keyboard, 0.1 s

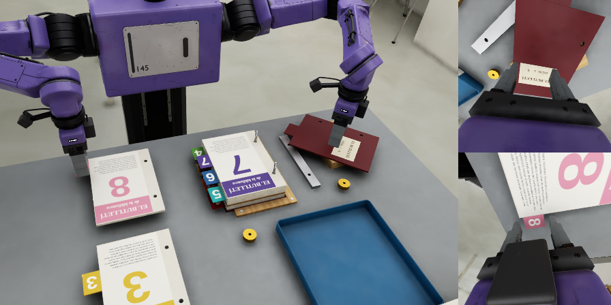R -312 671 671, 0 100 0, 34 0 -94, 58. L 325 650 792, 0 100 1, 43 0 90, 64. Base. Camera 726, 4 68 73, 100 -6 0

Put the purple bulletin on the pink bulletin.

R> d19 r4 w2
